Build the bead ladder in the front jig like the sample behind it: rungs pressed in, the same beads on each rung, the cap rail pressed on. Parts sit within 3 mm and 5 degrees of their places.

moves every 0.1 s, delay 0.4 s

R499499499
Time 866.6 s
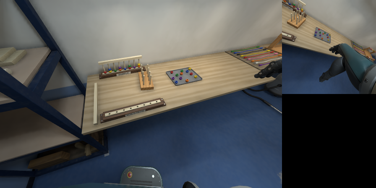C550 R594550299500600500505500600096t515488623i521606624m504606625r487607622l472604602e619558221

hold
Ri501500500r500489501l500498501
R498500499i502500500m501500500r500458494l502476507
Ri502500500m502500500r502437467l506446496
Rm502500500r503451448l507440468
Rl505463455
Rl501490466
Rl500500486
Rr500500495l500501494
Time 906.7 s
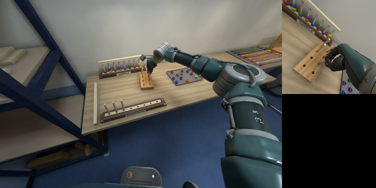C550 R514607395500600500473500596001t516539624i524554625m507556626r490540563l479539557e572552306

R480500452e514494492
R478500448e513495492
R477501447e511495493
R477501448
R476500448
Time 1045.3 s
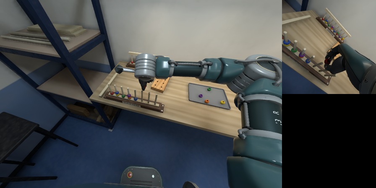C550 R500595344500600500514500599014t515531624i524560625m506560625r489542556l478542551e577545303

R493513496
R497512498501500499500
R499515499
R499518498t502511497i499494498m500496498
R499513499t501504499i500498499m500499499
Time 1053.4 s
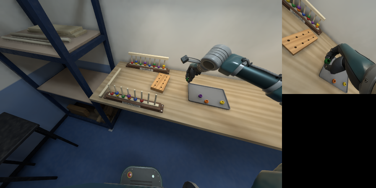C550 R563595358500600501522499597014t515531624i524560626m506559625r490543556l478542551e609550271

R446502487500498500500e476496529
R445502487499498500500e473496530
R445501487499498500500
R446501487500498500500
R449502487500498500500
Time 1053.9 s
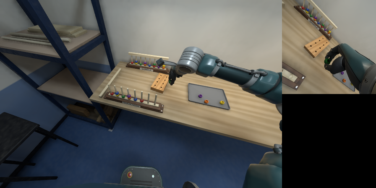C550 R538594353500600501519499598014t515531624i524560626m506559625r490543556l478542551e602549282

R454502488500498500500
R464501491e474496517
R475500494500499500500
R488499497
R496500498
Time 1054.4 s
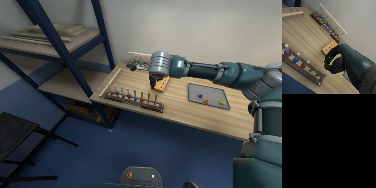C550 R511595347500600500516500599014t515531624i524560626m506559625r490543556l478542551e586547298

hold
hold
R495506497
R491511495
R493513495
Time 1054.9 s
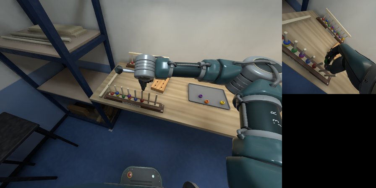C550 R500596345500600500514500599014t515531624i524560626m506559625r490543556l478542551e577546303

R497512497
R499516499
R499518499t502511497i498493498m500497499
R499513499t501504499i499498499m500499499
Rt500499500i500501500m500501500
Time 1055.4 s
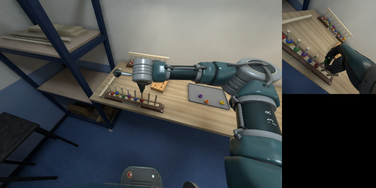C550 R498599343500600500514500599014t515531624i524560626m506559625r490543556l478542551e575548305

R499500499501500500500t500499500m500501500
Rt500498500i500502500m500502500
Rt500498500i500502500m500502500
Rt500495500i500506500m500506500r500499501l500499501
Rt500497500r500499502l501497503
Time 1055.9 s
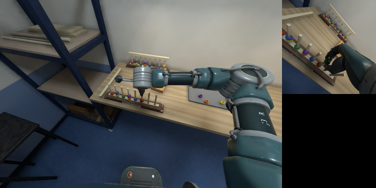C550 R498606343500600500514500599016t515530624i524562626m506560625r490543556l478542551e575552305

Rt500499500r500498506l500499504
Rr500499504l501498504
R499496499r500498504l501499505
R499480499i500499499r500498503
R502465499r500499503l500501503e505479496
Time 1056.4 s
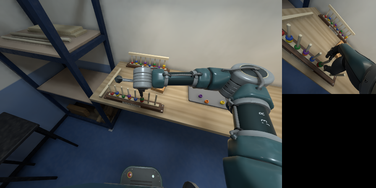C550 R498606343500600500514500599027t515525624i524568626m506567625r490542557l478540553e575552305

R520471501500501500500l500500502
R540488504r500500502
R551499506500502500500r500501501
R552500507500503500500r500501501
R551500506e536502468
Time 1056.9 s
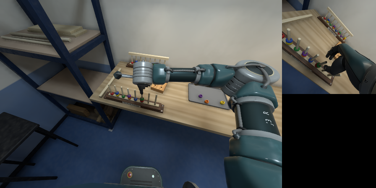C550 R498599343500600501514499599026t515526624i524567625m506567625r490539564l479539558e576548304

R551500506500502500500
R551500506500502500500
R551500506500503500500
R551503507500503500500
R551507507
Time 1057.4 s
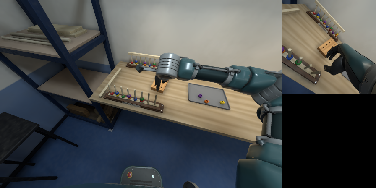C550 R523596346500600500518500598026t515526624i524567625m506567625r490540565l479539559e595548290

R550511506500502500500e517505470
R549514506500503500500e515505472
R547518506e513505473
R546522505500502500500
R546524505501503500500
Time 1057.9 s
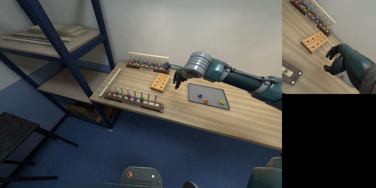C550 R551597350500600500522500598026t515526624i524567625m506567625r490540566l479539559e609552272

R545525506501503499500
R544526506500502499500
R543526506500502500500
R541524505501503500500
R537521504
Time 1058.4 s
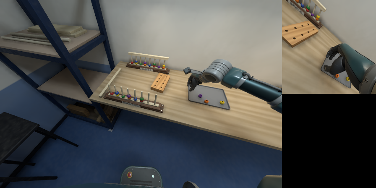C550 R576608353499600500526500597026t515526624i524567625m506567625r490540566l479539559e615554260

R528516503500501500500
R518511502500501500500
R508505501
hold
hold
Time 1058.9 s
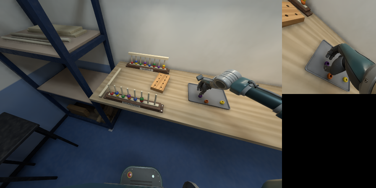C550 R601622356500600500530500595026t515526624i524567625m506567625r490540566l479539559e616559254

hold
R498505498
R498512497
R498516497e499502503
R499515498e499501503
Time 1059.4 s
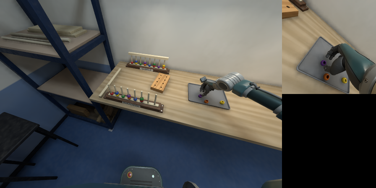C550 R604624357500600501531500595026t515526624i524567625m506567625r490540566l479539559e616559255

R499510499
R499505499t500503500i500499500m500498500
R498502499t500505500i500496500m500495500
hold
Rt500504500i500496500m500495500
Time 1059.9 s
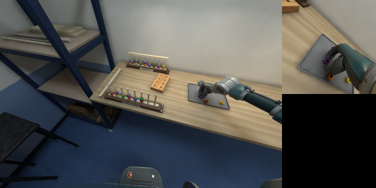C550 R604631356500600500531500595026t515526624i524567625m506567625r490540566l479539559e616560255

Rt500504500i500496500m500495500
Rt500499500m501500500
Rt500503499i499500500m500499499
R499498499t501510497i499498499m500497498r500500498l500501498
R499489499t502514496i499496499m500494498r500500497l501500497
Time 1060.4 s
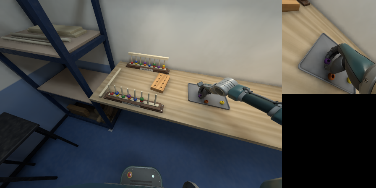C550 R604632356500600501531500595017t515530624i524563625m506562625r490540566l479539559e616560255

R497478498t501510498i499496499m500495499l501501497
R485472496i499495499m500495498r500500497l501501497
R472471494r500500497
R462469493t500509497i499495498l500500498
R457467492t500511497i499495498m499495498r500500497l500500498
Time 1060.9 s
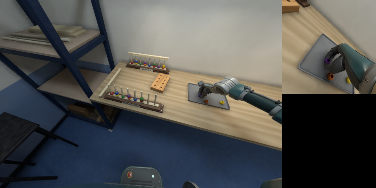C550 R604629356500600500531500595015t515532624i524563625m506562625r490540563l479539557e616560255

R455466491t500512496i499494498m499494498l500500498
R456466491t501513496r499501497l500501498
R456466491i499493498m500493497l500501498
R454468491e492487518
R452473491t500513496r500501499l500501499e491486521
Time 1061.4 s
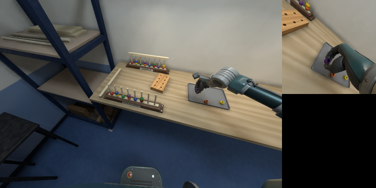C550 R587613354500600501531499595015t515532624i524563625m506561625r491540559l479540554e616557255

R450478490500500499500
R448485490
R446490490r500502499
R445497490
R444500489e474494536
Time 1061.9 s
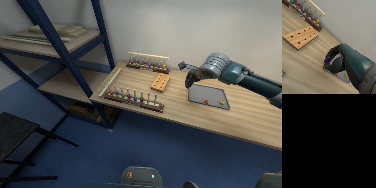C550 R564597350500600501531499595014t515532624i524562625m506561625r490541556l478542551e613551264

R444502489e472495536
R445502490e467494536
R448503490
R453502491
R464501493
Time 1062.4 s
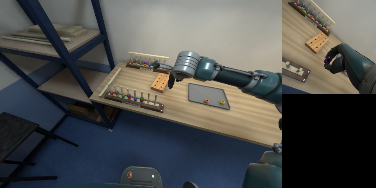C550 R535594345500600501531499595014t515532624i524562625m506561625r490543556l478542551e603549281

R475500495
R487500496
hold
hold
hold
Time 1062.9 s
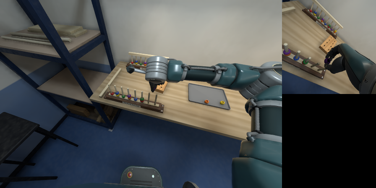C550 R511596341500600500531500595014t515532624i524562625m506561625r490543556l478542551e584547299

R495506497
R491512496
R492513496
R496512498
R499515499
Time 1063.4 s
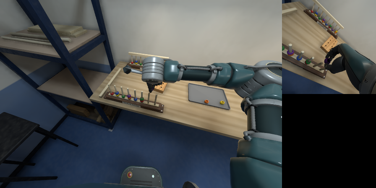C550 R510596341500600500531500595014t515532624i524562625m506561625r490543556l478542551e583547300

R500518499t499510497i499495498m500495498e500508500
R500513499t500503499i500498499m500498499e502504499
Rt500499500i500501500m500501500
Ri500502500m500501500
Rt500499500i500502500m500502500
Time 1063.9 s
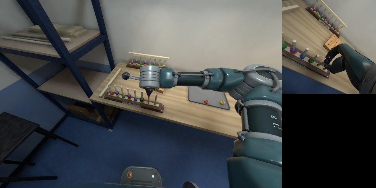C550 R508604340500600500531500595014t515532624i524562625m506561625r490543556l478542551e581551301

Rt500498500i500502500m500502500
Rt500496500i500504500m500504500
Ri500503500m500504500r500499501l500500501
Ri500501500r500498504l501498503
Rl500499503
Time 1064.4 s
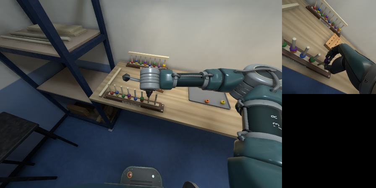C550 R508605340500600500531500595019t515530624i524565625m506563625r490543556l478542551e581551301

R499497499t500499500r500499506l500498505
R499480499r500499505l500499503
R502465499r500500504l500500503
R521471499r500500502l501500502
R542489500r500500502e537496472
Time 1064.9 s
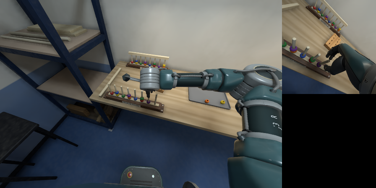C550 R508605340500600500531500595025t515527624i524567625m506567625r490541559l478541554e581551301

R554499502l500500501e545501463
R555501502l500500501e542505460
R553501502r500500501e538506458
R553500502e534505456
R554501502e529506456
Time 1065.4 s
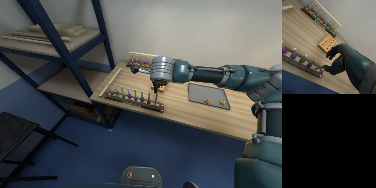C550 R520595340500600500531500595026t515526624i524567625m506567625r490541565l479540558e590548295

R554503502500501500500e526506456
R553507502
R552511502500500500500
R551516502
R550520502
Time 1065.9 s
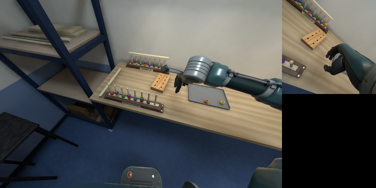C550 R549596341500600500531500595026t515526624i524567625m506567625r490540566l478540559e608550273

R549524502
R547527501
R546528501
R545527502
R543526502
